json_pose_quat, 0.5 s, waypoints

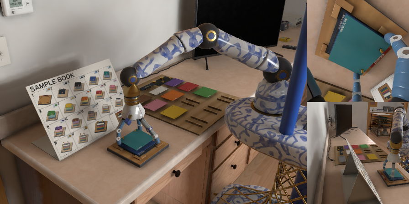R 407 475 814, -7 -1 -100, 100 1 -7, 142, tips 0 -112 126, 61 31 149, -62 32 149. Base. Camera -313 1235 1492, 57 -69 -45, -77 -64 1
{"arm": {"position": [0.407, 0.475, 0.814], "rotation": [0.020, -0.702, -0.711, 0.028], "gripper": 0.142, "thumb": [0.000, -0.112, 0.126], "index": [0.061, 0.031, 0.149], "middle": [-0.062, 0.032, 0.149]}, "base": [0.000, 0.000, 0.000]}

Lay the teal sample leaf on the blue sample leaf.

{"arm": {"position": [0.406, 0.475, 0.803], "gripper": 0.135, "thumb": [0.000, -0.112, 0.127], "index": [0.046, 0.029, 0.151], "middle": [-0.047, 0.030, 0.151]}}
